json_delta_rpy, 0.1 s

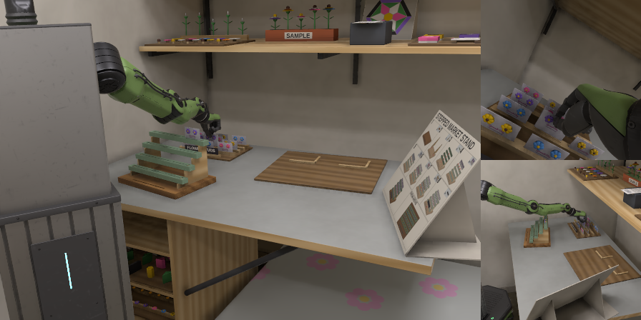R 610 -682 71, 25 -22 -94, 51 -80 32, 0, tips 21 47 121, 22 58 126, 5 34 78, -9 33 67. Base. Camera -1162 57 559, 86 -42 -30, -45 -89 -3

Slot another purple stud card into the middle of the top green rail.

{"arm": {"position": {"x": -0.3, "y": 0.1, "z": 10.7}}}
